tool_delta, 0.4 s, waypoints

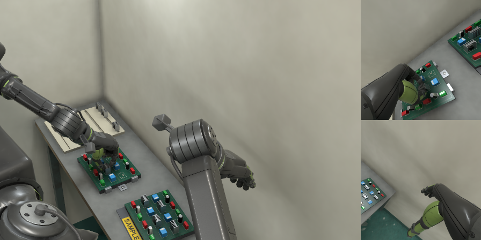R 112 631 616, 0 100 0, 74 0 68, 96, tips 15 -12 123, 21 106 124, 4 106 125, -13 107 122, -28 104 102. L -176 900 969, 0 100 -1, -81 -1 -58, 2, tips 14 -34 123, 16 -58 124, 7 -45 63, -10 -43 56, -22 -42 51. Base. Camera 940, 3 59 81, 100 -6 0

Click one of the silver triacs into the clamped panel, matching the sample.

R500499500 L500500498500500500504t499503500i499496500m500500500r500500500l500500500 B500500500
